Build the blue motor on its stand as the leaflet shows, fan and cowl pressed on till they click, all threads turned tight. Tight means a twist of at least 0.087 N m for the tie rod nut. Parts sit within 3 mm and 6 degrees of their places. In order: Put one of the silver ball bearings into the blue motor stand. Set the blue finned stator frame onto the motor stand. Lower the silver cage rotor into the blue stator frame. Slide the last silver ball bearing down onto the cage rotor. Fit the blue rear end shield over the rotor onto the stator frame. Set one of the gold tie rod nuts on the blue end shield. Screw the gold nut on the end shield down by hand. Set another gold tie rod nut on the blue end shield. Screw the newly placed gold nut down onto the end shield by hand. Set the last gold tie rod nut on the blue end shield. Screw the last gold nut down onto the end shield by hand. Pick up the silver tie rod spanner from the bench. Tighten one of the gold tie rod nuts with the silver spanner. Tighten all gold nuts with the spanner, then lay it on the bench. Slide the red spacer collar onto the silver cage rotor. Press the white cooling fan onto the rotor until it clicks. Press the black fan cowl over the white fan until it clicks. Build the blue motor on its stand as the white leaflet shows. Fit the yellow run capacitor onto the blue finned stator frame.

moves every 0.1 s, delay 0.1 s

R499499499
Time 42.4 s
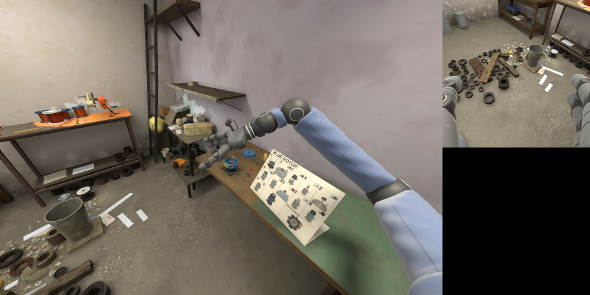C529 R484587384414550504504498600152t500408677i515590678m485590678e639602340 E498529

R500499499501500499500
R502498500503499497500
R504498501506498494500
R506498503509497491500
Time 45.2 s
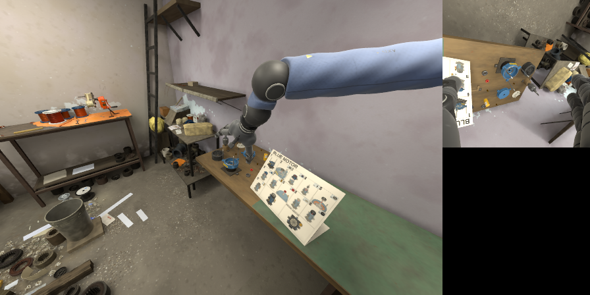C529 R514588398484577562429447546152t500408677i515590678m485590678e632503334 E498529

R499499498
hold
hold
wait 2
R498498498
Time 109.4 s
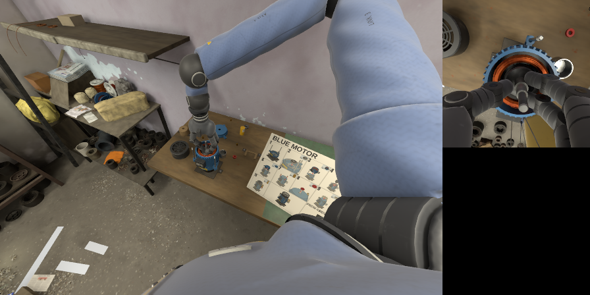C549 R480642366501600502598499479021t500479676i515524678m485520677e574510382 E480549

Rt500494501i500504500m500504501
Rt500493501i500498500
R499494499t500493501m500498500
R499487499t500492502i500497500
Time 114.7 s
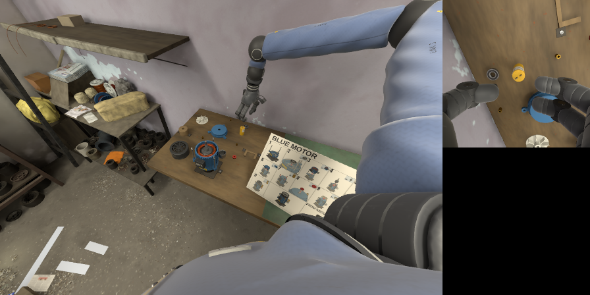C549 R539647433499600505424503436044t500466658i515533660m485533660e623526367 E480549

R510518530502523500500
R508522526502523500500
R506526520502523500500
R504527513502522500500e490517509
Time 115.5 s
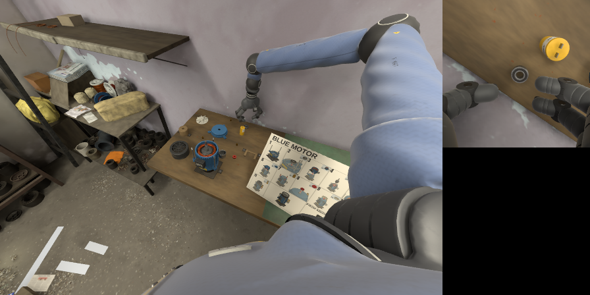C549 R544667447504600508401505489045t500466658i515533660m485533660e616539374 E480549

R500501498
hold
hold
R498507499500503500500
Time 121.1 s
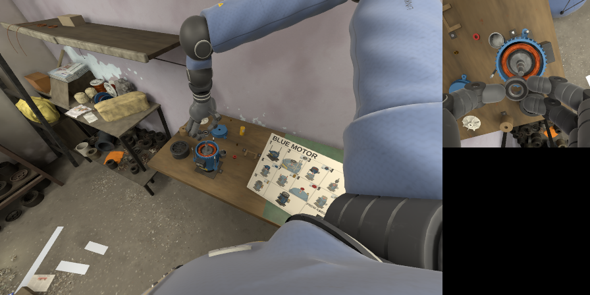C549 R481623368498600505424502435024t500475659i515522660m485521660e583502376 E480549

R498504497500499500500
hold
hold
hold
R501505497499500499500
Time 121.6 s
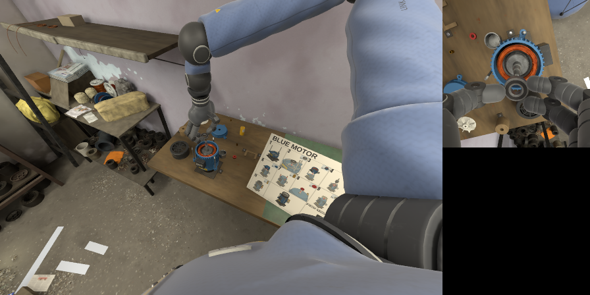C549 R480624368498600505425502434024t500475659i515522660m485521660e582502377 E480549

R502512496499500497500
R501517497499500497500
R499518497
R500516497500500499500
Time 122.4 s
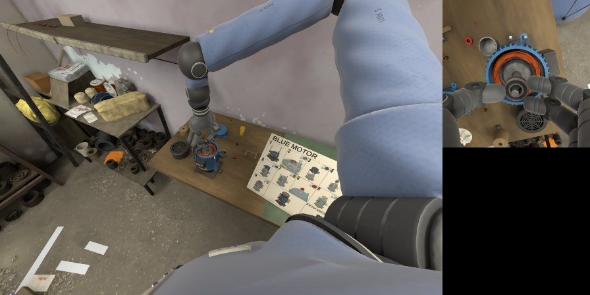C549 R481635367502600504425504434024t500475659i515522660m485521660e578509380 E480549

hold
hold
R498499499501500500500
R498501499
R499502499
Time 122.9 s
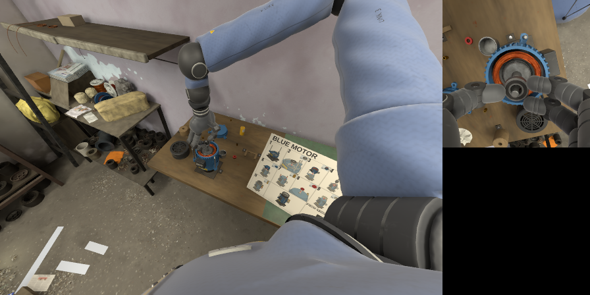C549 R481635367502600504425504434024t500475659i515522660m485521660e577509381 E480549

R499503499e501502500
R499504499
R500498498
hold
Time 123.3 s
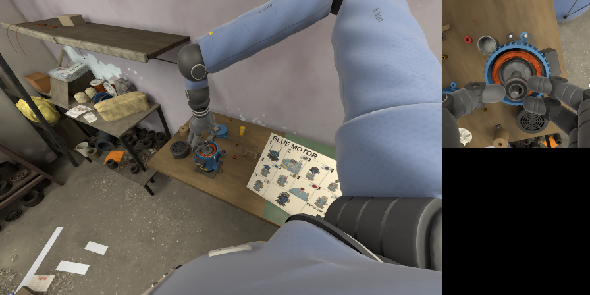C549 R481636367502600505425505434025t500475658i515523660m485521660e577509381 E480549

hold
hold
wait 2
Rt500504498i500496498m500497499
R499499499t500501500i500499500m500499500
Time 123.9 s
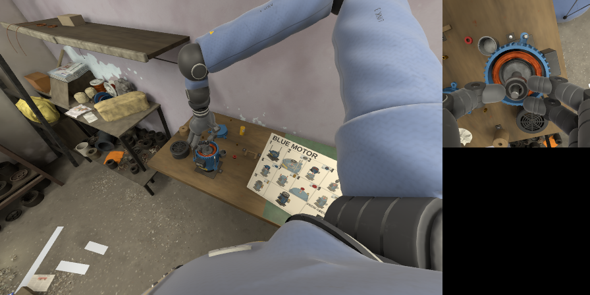C549 R481636367502600504425504434024t500475659i515523660m485520660e577509380 E480549

Rt500499500i500501500m500501500
Rt500498500i500502500m500502500
hold
Rt500499500i500501500m500503500
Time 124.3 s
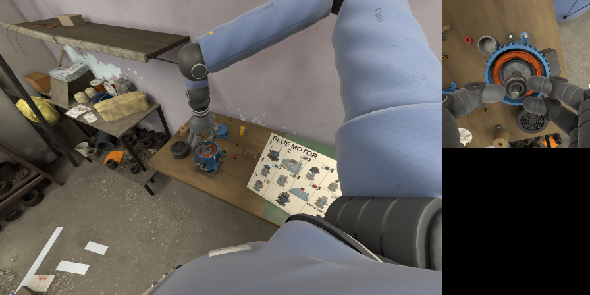C549 R481636367502600504425504434027t500473659i515524660m485522660e577509380 E480549

R499497498t500501500
R499493498
R499490498
R500489499
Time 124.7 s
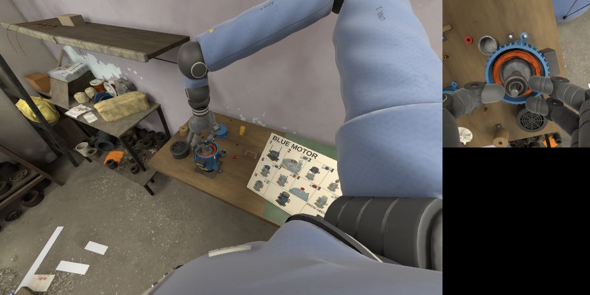C549 R481634367502600504425504434028t500474659i515524660m485524660e577507380 E480549

R500492499
R499495499
hold
hold
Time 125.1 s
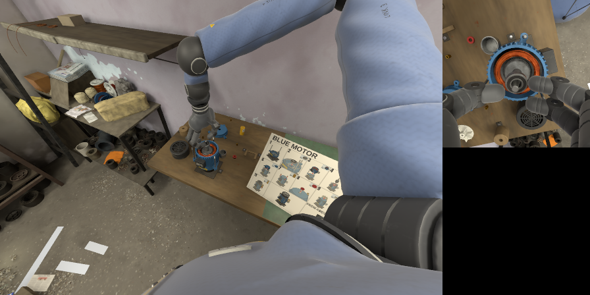C549 R481632367502600504425504434028t500474659i515524660m485524660e578506379 E480549

hold
R500501498499499500500t500506500i500495500m500495500
R501503498498499501500
R502503498497500502500t500501500i500499500m500499500
R501502499t500501499i500499499m500499499
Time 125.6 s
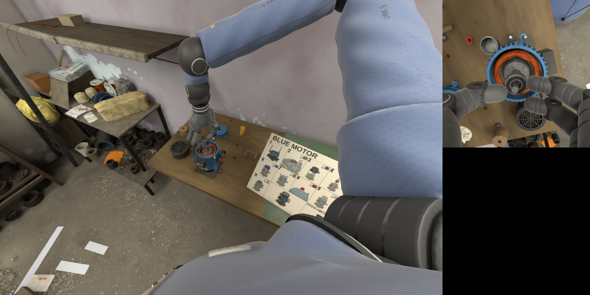C549 R482633367501600502426502433019t500479659i515520660m485520660e581508380 E480549

R500500499499500501500t500501500i500498500m500498500
R499499498499500500500t500501499i500498499m500498499
Rt500504498i500496499m500496499
Rt500501500i500499500m500499500
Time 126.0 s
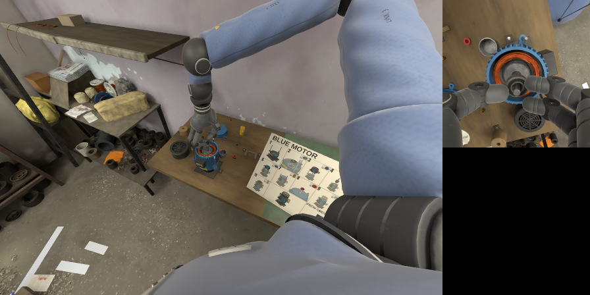C549 R482633366500600500426500433017t500479658i515519660m485519659e581509380 E480549

Rt500503499i500498499m500498499
R499501499t500499501i500501501m500501501
R499504499
R499505498
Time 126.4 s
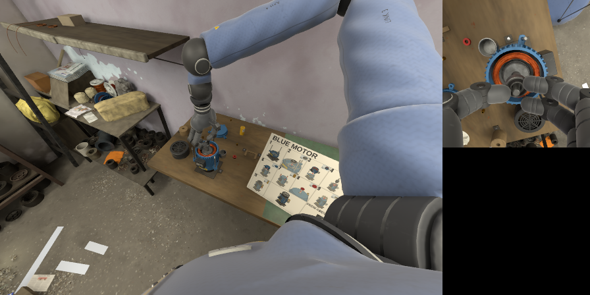C549 R482634367500600500426500433014t500481658i515518659m485518659e581510380 E480549

R499504498
R499504499
R499505499
R500506499t500500501
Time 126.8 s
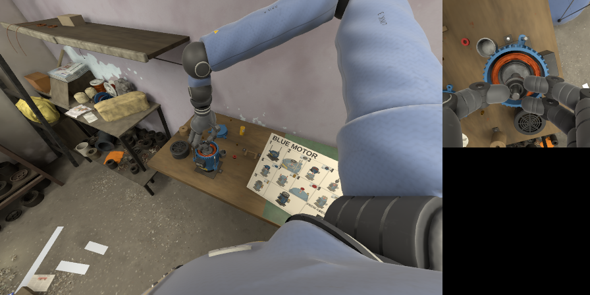C549 R482636367500600500426500433016t500480658i515518659m485518659e581511381 E480549

R500508499m500501501
R499509499t500500502
R499510499i500501502
R500511499m500501502
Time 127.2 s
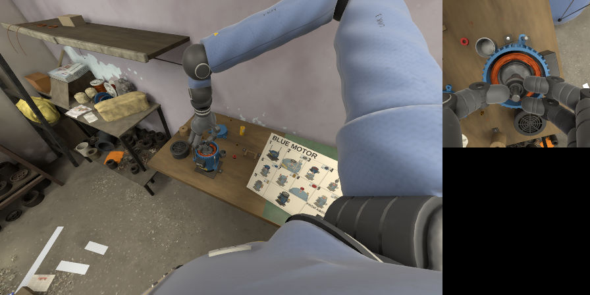C549 R481637367500600500426500433016t500480657i515518659m485518659e580512382 E480549

R500511499500501500500
R500511499t500499503m500502503
R500511499i500502503
R500511499
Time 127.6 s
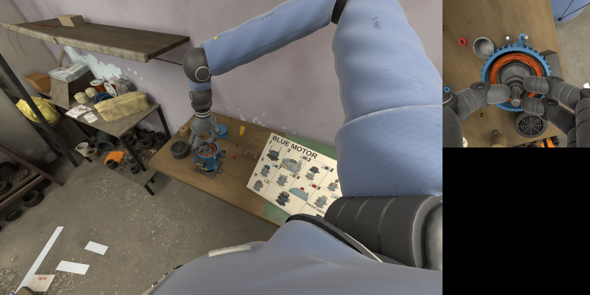C549 R481640367500600500425500434014t500481658i515518659m485517659e580514382 E480549

R500512499t500498503m500503503
R499499499
Rt500498504i500502504
Rm500503502
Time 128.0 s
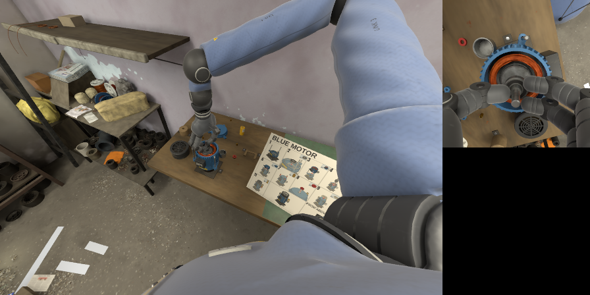C549 R481639367500600500425500434017t500480659i515519661m485519661e580514382 E480549

Ri500501501m500502501
Rt500499501
R500502498
R500501498t500495501i500504500m500505500
R500495498t500485501i500513500m500514500
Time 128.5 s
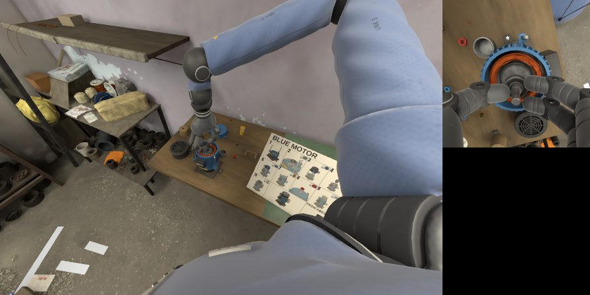C549 R481639367500600500425500434018t500480659i515519661m485521661e580514382 E480549

R500488498t500483501i500515500m500512499
R500480498t500490499i500509499m500506499
R499477498t500500498i500501499m500500499
R499480499e505489495
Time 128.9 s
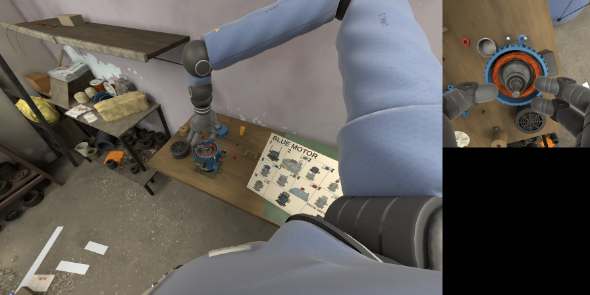C549 R482632366500600500425500434043t500466659i515532660m485531660e582510380 E480549

R499485499e503491496
R499492499t500502500
Rt500501500
hold
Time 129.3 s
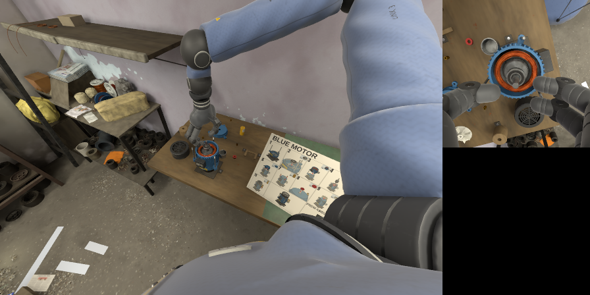C549 R482629367500600500425500434039t500469659i515530660m485530660e583507379 E480549

hold
R500492500t500496500i500504500m500504500
R501485505t500492506i500512512m500513512
R504488517t500484516i500516516m500516516
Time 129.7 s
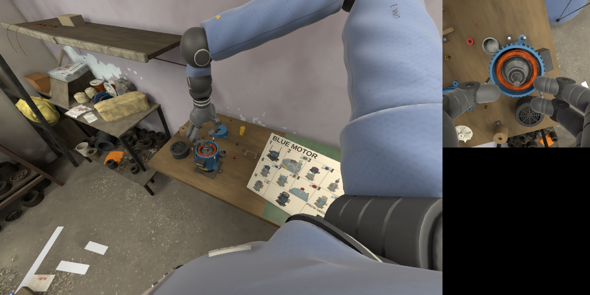C549 R482626368500600500425500434047t500465660i515535663m485535663e584506378 E480549

R507497530t500474517i500524515m500524515e509493494
R509506540500501499500t500471511i500525507m500525507e505489494
R509511544t500477503i500522502m500522502e505499498
R509515545i500514500m500514500e507511503
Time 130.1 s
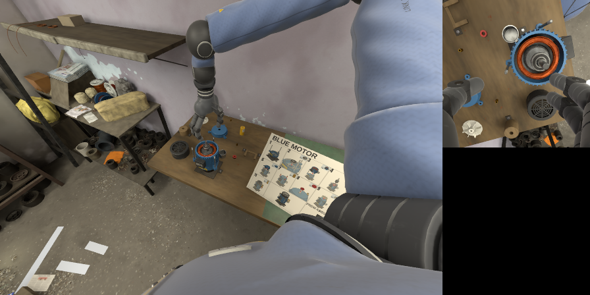C549 R486627384500600499424500434109t500433678i515565678m485565678e586503376 E480549

R510515545t500494499e506516505
R510515545501501500500
R510515544e505522507
R510516544e503521507
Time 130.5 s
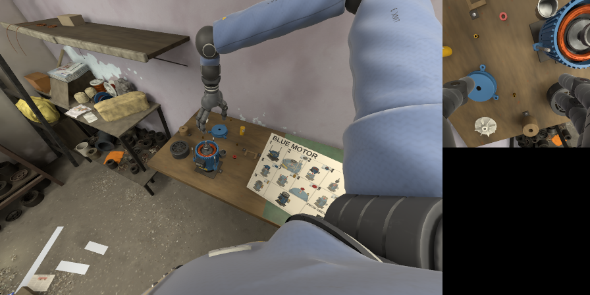C549 R490635405500600499424499435121t500427677i515571678m485571678e588510378 E480549

R510516545e499516506
R510516544e495514506
R509517543502501500500e494516507
R508524539e492519508
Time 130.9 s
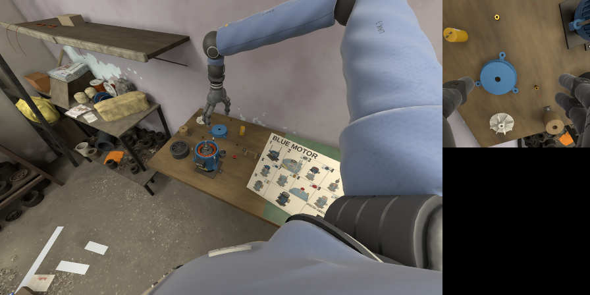C549 R495643425500600499424500435122t500427677i515571678m485571678e586516381 E480549

R507530533501501500500e490522509
R504532522e491524509
R502531512e494521507
R500524503
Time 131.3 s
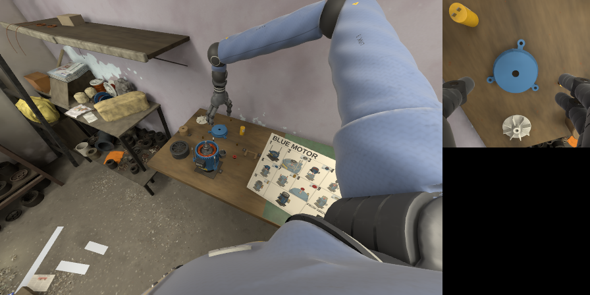C549 R498657436500600499423500436122t500427677i515571678m485571678e582525384 E480549

R499515499
R499507498
hold
hold
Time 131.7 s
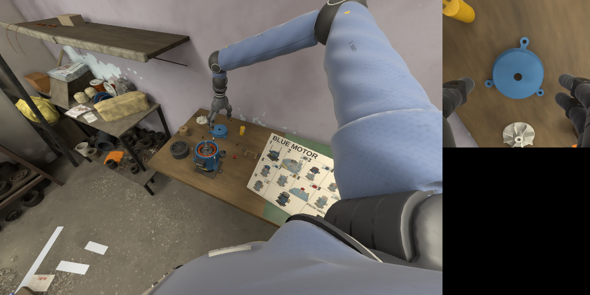C549 R498661436500600500423500436122t500427677i515571678m485571678e582528385 E480549

R498507499501501500500
R497516500
R497525500500501500500
R497528500
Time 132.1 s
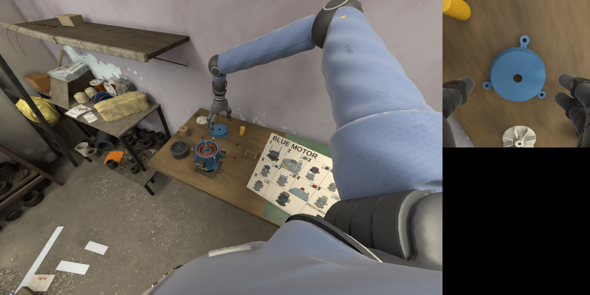C549 R497668436501600500422500437122t500427677i515571678m485571678e580532386 E480549

R497524500e494516504
R499516499e495512503
R500507498e499506501
hold
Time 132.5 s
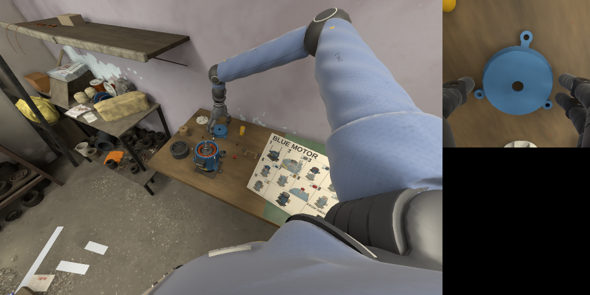C549 R497676436500600500422500437122t500427677i515571678m485571678e578536387 E480549

hold
R499498499
R499498499500501500500t500506500i500495500m500495500
Rt500507500
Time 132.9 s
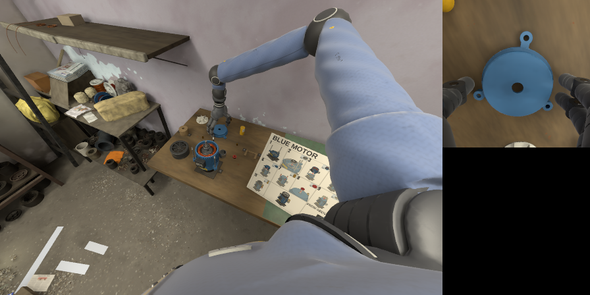C549 R497676437500600500422500438120t500428677i515570678m485570678e578536387 E480549

Ri500495500m500495500
Rt500502500i500494500m500494500
R499498498i500494500m500494500
Rt500501500i500494500m500494500
Rt500503500i500494500m500494500
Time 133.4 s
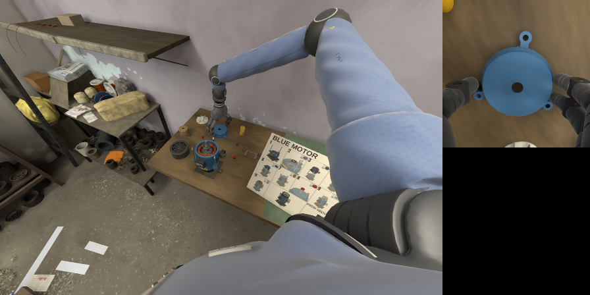C549 R497676436500600500422500438106t500433677i515562678m485562678e579536387 E480549

Rt500504500i500494500m500494500
Rt500504500i500499500m500494500
Rt500504500m500494500
Ri500496500m500497500
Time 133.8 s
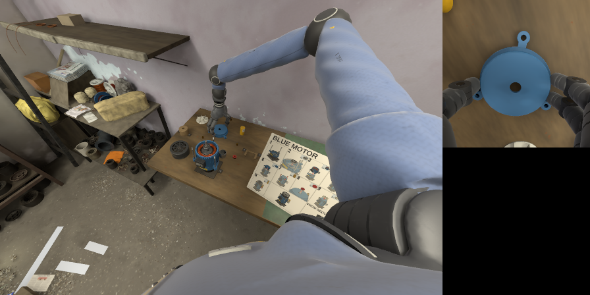C549 R497676436500600500422500438097t500437677i515557678m485556678e579536387 E480549

Rt500514500i500488500m500489500
Rt500524499i500481499m500482499
Rt500527499i500480499m500479499
Rt500528497i500478498m500477498
Rt500528497
Ri500478498
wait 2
R500489499
R500478499
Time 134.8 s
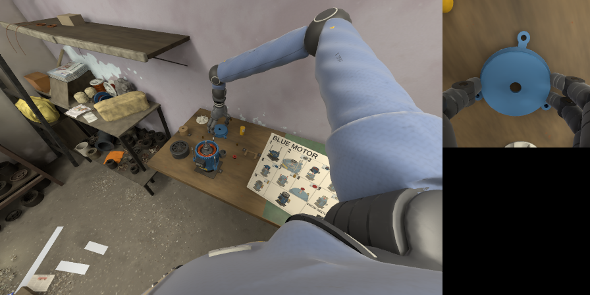C549 R497675436500600500422500438094t500439677i515556678m485555678e579535387 E480549

R499465498
R498455495e504477495
R496452485500499500500e506473493
R493453473
